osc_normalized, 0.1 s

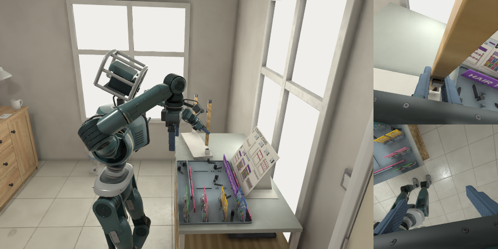R 333 -337 509, 1 0 -100, 0 -100 0, 110. L 468 481 187, 71 24 -67, 31 -95 0, 20. Base. Camera 435 -1200 933, -6 92 -38, 100 8 3

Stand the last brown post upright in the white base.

[0.000, 0.000, 0.000, 0.000, 0.000, 0.000, -1.00, 0.010, -0.022, -0.007, 0.000, 0.000, 0.000, 1.00, 0.000, 0.000, 0.000]
